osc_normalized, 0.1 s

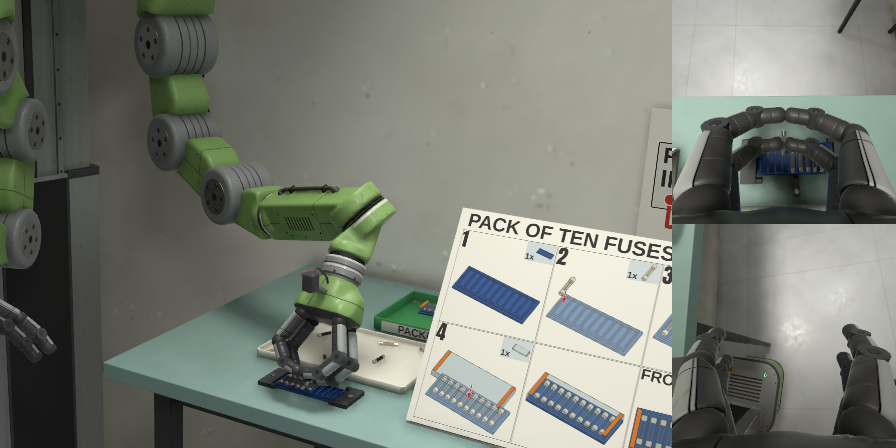R 321 -320 56, 53 20 -82, 15 -98 -13, 126, tips 18 -74 147, 18 74 147, -18 74 147, -18 -74 147. L 588 -21 32, 8 -55 -83, -99 -15 0, 0, tips 18 7 130, 18 -6 130, -18 -8 130, -18 9 130. Base. Camera 1387 -953 590, -61 75 -26, 77 64 4

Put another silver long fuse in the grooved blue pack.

[0.000, 0.000, 0.000, 0.000, 0.000, 0.000, -1.00, 0.000, 0.000, 0.000, 0.000, 0.000, 0.000, 0.000, 0.000, 0.000, 0.000, 0.000, 0.000, -0.013, 0.037, -0.012, 0.000, 0.000, 0.000, 1.00, 0.000, 0.000, 0.000, 0.000, 0.000, 0.000, 0.000, 0.000, 0.000, 0.000, 0.000, 0.000, 0.000, 0.000, 0.000]
